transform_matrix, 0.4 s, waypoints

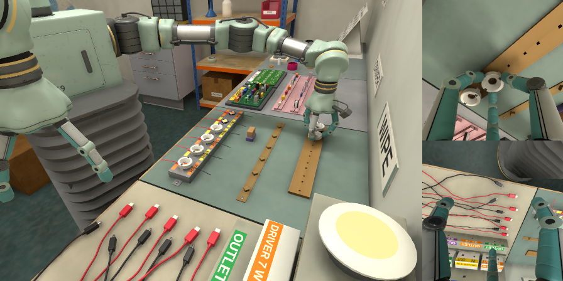R 433 -132 224, 0 0 -100, 0 100 0, 142, tips 0 -82 147, 71 41 147, -71 41 147. L 570 530 29, 0 0 -100, 13 -99 0, 35, tips 0 26 146, 22 -13 146, -22 -13 146. Base. Camera 837 -156 470, -62 55 -56, 69 72 -6
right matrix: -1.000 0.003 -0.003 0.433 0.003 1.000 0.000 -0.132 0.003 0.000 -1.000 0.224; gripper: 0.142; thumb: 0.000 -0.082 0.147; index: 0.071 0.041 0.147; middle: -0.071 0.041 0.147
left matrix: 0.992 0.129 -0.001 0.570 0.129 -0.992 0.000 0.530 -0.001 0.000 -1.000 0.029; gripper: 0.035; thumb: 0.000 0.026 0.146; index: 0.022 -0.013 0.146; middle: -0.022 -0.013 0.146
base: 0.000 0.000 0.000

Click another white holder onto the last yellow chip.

right matrix: -1.000 0.003 -0.004 0.433 0.003 1.000 0.001 -0.132 0.004 0.001 -1.000 0.224
left matrix: 0.992 0.129 -0.001 0.570 0.129 -0.992 0.000 0.530 -0.001 0.000 -1.000 0.044; gripper: 0.019; thumb: 0.000 0.004 0.136; index: -0.005 0.003 0.131; middle: 0.004 0.002 0.130
